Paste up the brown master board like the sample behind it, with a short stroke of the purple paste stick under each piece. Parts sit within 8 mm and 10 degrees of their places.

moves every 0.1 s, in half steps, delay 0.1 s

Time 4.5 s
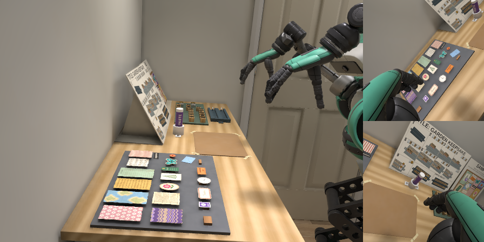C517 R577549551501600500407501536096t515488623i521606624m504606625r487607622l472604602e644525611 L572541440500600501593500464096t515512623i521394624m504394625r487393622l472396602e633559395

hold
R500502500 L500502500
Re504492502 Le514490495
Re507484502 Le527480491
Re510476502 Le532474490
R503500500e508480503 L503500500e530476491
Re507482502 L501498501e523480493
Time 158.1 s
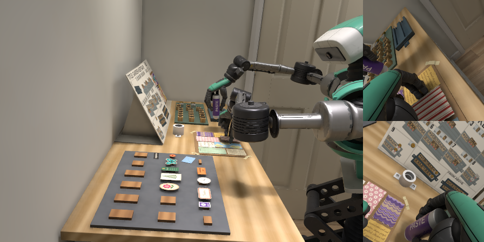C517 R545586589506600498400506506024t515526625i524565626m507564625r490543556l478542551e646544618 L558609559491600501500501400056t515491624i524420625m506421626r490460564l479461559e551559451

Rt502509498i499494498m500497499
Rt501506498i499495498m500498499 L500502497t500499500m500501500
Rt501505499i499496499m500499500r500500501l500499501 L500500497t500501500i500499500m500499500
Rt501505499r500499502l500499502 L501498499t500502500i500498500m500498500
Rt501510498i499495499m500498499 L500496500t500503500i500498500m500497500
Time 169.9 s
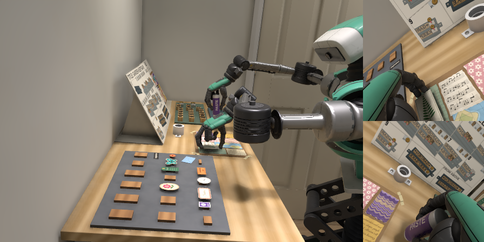C517 R545586594507600499401507508024t514525624i524565626m506564625r490543555l478542551e647545619 L535609528500600498600500510058t515491624i524418625m506418625r490460564l478461559e550559446

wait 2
Lt500499500i500501500
L500498500t500501500i500501500
L500496500i500499500m500499500
L501494499t500502500i500498500m500498500
L501488499t500502500i500497500m500497500
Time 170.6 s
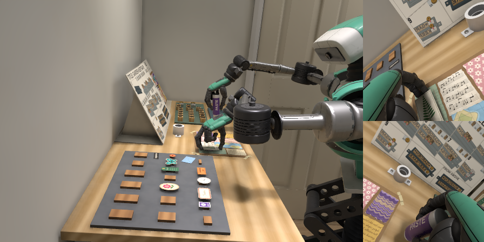C517 R545586594507600499401507508024t514525624i524565626m506564625r490543555l478542551e647545619 L535609528500600498600500510060t515492624i524417625m506417625r490460564l478461559e550559446

L500482500t500504500i500494500m500495500
R502500493 L499472499t500503500m500495500r500500501l500500501e499480499
R503500486 L496462493
R507500475 L486456475l501500501
R509500462 L471458456500502500500r500500501
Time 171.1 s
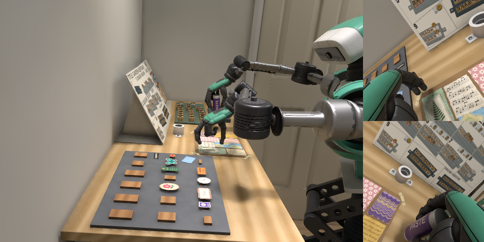C517 R546586591507600499401507508024t514525624i524565626m506564625r490543555l478542551e647544618 L534601526500600498600500510069t515496624i524411625m506411625r490460565l478461559e550555444

R512500448t502510498 L458468439500504500500
R514500436500498500500 L448478425500504500500
R518502424e487490495 L443486417500504500500e518490413
R520502415499496499500e482488492 L439492412500506500500e525492412
R523502406499496499500e475490490 L439496412500506500500e529498416
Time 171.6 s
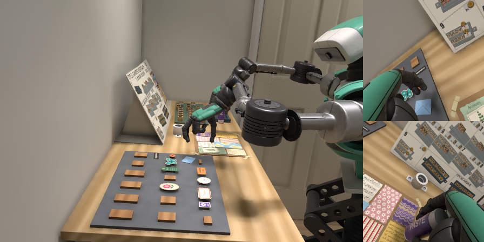C517 R550587574507600499400507506024t515525624i524565626m506564625r490543555l478542551e644543617 L520595506500600498600500505069t515496624i524411625m506411625r490460566l479461560e554552423

R524504402500496500500e469490487 L439500412500506500500e533500424
R523506403500496500500 L440502414e534502431
R521504405499496499500 L443502417500504500500e532500443
R521506410499496499500 L451506428
R519506417500496500500 L456506440
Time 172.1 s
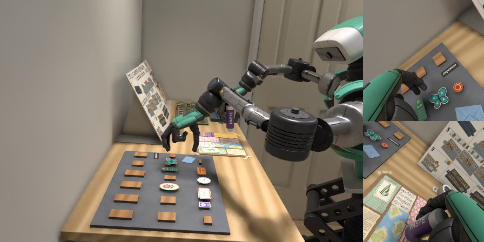C517 R556588548507600499400507503024t515525624i524565626m506564625r490543555l478542551e634541613 L504596484501600498600499501069t515496624i524411625m506411625r490460566l479461560e563553406

R518508427500496500500 L465510453
R516510434 L475514463500500500500
R515514443 L488516481
R512516451499498501500 L496514493
R509520465 L500508500
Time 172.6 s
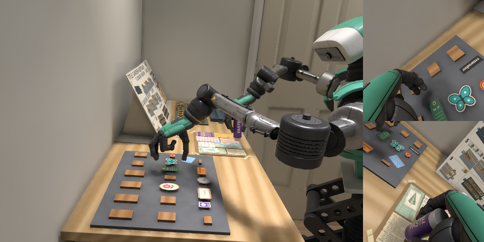C517 R560592531507600499400507501024t515525624i524565626m506564625r490543555l478542551e624540606 L498600475501600498600499501069t515496624i524411625m506411625r490460566l479461560e565554402

R507524478 L501502501
R503524489
R502520496
R500516500
R500514500
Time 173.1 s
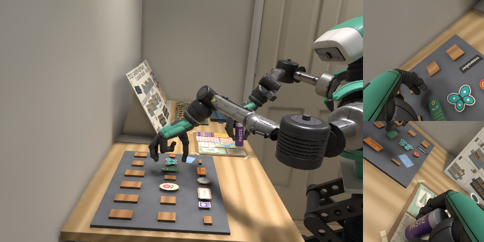C517 R560598528507600499400507500024t515525624i524565626m506564625r490543555l478542551e621543605 L498600476501600498600499501069t515496624i524411625m506411625r490460566l479461560e565554402

R500510500
R500508500
R501506501
R501504501
hold
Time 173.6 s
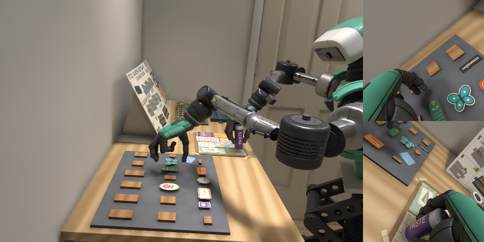C517 R560600528506600498400506500024t515525624i524565626m506564625r490543555l478542551e621544605 L498600476501600498600499501069t515496624i524411625m506411625r490460566l479461560e565554402

R500502500
hold
L500500500
R500502500 Lt500496500i500503500m500503500
R494502500 L500506500t501493500i499504500
R486502499 L500512500t500497500i500502500m500502500
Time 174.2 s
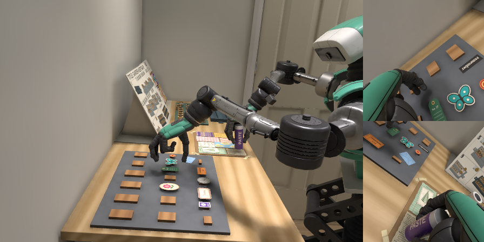C517 R560600528507600498400507500024t515525624i524565626m506564625r490543555l478542551e621544605 L498600476500600498600500501066t515494624i524413625m506412625r490460566l479461560e565554402

R482500501 L499522501i500501500m500501500
R480500499 L499528501
R480502499 L499530501t500501500
R482500501e493494493 L500526500
R490494501 L500520500
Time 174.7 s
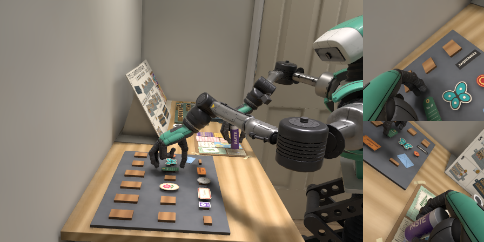C517 R555600528507600498400507500024t515525624i524565626m506564625r490543555l478542551e619543603 L498607476501600498600499501063t515492624i524414625m506414625r490460566l479461560e565556402

R496486501 L500512500
R501472507t500510498i499493498m500496498
R503462519
R505464536
R509470551
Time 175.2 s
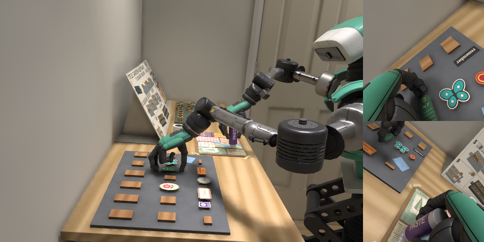C517 R555594531507600499400507500024t514525624i524565626m506563625r490543555l478542551e623541606 L498609476500600498600500501063t515492624i524415625m506414625r490460566l479461560e565556402

R510478553t501511498
R508486544 Li500499500
R504492531
R503494521
hold
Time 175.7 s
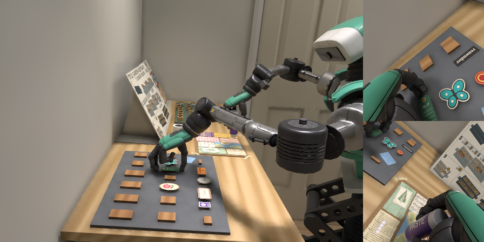C517 R557590542506600498400506500024t514525625i524565626m506563625r490543555l478542551e630541611 L498609476501600498600500501063t515492624i524414625m506414625r490460566l479461560e565556402

Rt501510498m500497499 Lt501500500
R500500500t501509498i499494498m500498499
hold
Rl500500501
Rt502511498 Lt502500501
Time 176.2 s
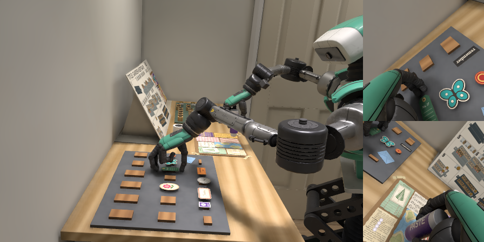C517 R557590543507600498400507500024t514525625i524565625m506564625r490543555l478542551e631541611 L498609476500600498600500501063t515492624i524414625m506414625r490460566l479461560e565556402

Rt502513497i498493498m500496499 Lt501494500i500505500m500505500
Ri498492498 L500502500
L500500500t500495500i500505500m500505500
Rt502512497i499492498 Lt500495500i500505500m500505500
Lt500495500
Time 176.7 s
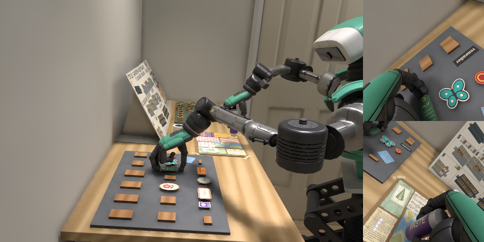C517 R557590543507600498400507500024t515526624i523565625m506564625r490543556l478542551e631541611 L498609476501600498600499501055t515489624i524419625m506419625r490460566l479461560e565556402

Rt501511498 Lm500503500
Lt500499500i499500500m501500500
Lr500500499l500500499
Rt501510498i499493498m500497499 Li500499500
Rt501509498i499494498 L500498500i501500500m499501500
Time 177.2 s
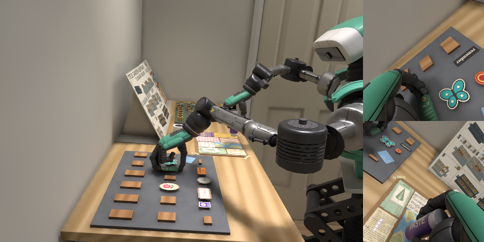C517 R557590543507600498400507500024t515525625i524565625m506564625r490543556l478542551e631541611 L498609476501600498600499501052t515488624i523421625m507421625r490460565l479461559e565556402

Rt501508498m500498499r500500501
Rt501507499i499495499 Ll500500499
Li500501500
Rt501512497i499493498m500497499 Lt500498500r500499499
Ri499493498 L501496499
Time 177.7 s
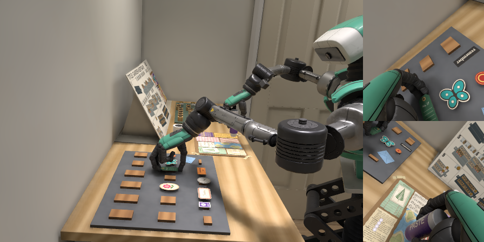C517 R557590543507600498400507500025t515525625i524565626m506564625r490543557l478542552e631541611 L498609476501600498600499501052t515488624i524421625m506421625r490460565l479461558e565556402

Rt501509498i499494499 L501494499
L500490500
Rt501510498i499493498r500500499 L501484501
Rt501509498 L501478501
Rm500498499 L501474499t500499500
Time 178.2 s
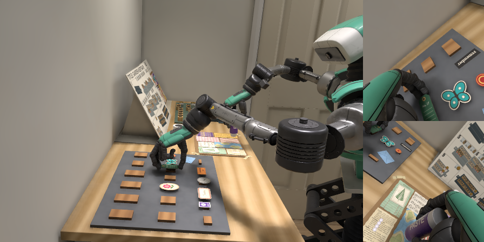C517 R557590543507600498400507500024t515525625i524565626m506564625r490543556l478542551e631541611 L498606476501600498600499501052t515488624i524421625m506421625r490459564l479461558e565556402

Rt501508498i499494498 L501474499
Rt501510498m500497499 L500480500
Rt501511497i499493498 L500488500e499490501
Rt501514497i499492498m500496499
Rm500495499
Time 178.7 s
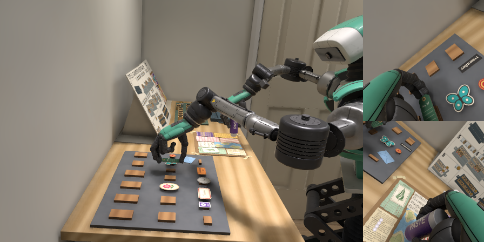C517 R557590543507600498400507500024t515526624i524565625m506564625r490543556l478542551e631541611 L498601476500600498600500501052t515488624i524421625m506421625r490459564l479461558e565554402

Rt501514497i499491498l500500499
Rt501513497m500495498
R500498503t501511497i498492498m500496498 L501496501
R501498510t501509498i498493498m500497499 L504492502
R500498521t501508498i499494498 L514490509
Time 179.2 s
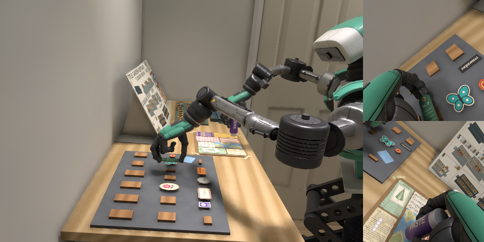C517 R557590544507600498400507500024t515525624i524565626m506564625r490543556l478542551e632541612 L499601476501600498600499501052t515488624i524421625m506421625r490459564l479461558e565554402

R500496533m500498499l501500501 L525490518m501501500
R498494545500502500500r499500501 L537492531
R497494557t502511498m500497499 L548494540500502500500
R497492571t502513497i498492498m500496499 L559496549500504500500
R496490582500502497500t502515497m500495499r500501499e546500518 L568496557500508500500
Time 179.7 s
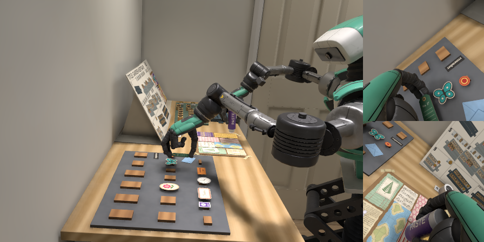C517 R556588557507600498400507501024t515525624i524565625m506564625r489542557l478542552e641543616 L509599485500600498600500500052t515488624i524421625m507421625r490459564l479461558e563554405

R498490583m500495498l500500499 L576498563500510500500
R496490579t501513497 L581500565500510500500
R498494569500502500500t501511498 L582502566499512499500e475496541
R499494561t501509498i499493498m500497499 L583500568499512499500
R499494550t501508498m500498499 L583498568500512500500
